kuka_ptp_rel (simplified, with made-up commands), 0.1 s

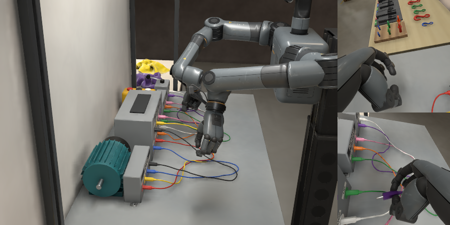R joints 89 32 -94 87 -96 98 18, 486 -49 114, 37 2 -93, -46 -86 -20, 0, tips 13 34 107, 25 54 109, 6 45 63, -14 43 56. L joints 106 122 -116 123 -115 82 -42, 410 471 202, 37 -6 -93, 28 -94 17, 10, tips 17 -28 108, 26 -65 109, 6 -44 75, -13 -41 67. Torso joints 729. Base. Camera 388 1640 847, 9 -91 -40, -99 -11 1

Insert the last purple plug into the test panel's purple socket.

R: PTP_REL {A1 -0.13, A2 -1.25, A3 -0.09, A4 -3.86, A5 -0.33, A6 -0.45, A7 -2.58}
R: SET_thumb({thumb_x -0.2, thumb_y 1.2, thumb_z -1.2})
R: SET_index({index_x -1.0, index_y -0.2, index_z -1.3})
L: PTP_REL {A1 -0.02, A2 0.09, A3 0.00, A4 0.01, A5 -0.02, A6 -0.05, A7 -0.07}
L: GRIP(10.2)
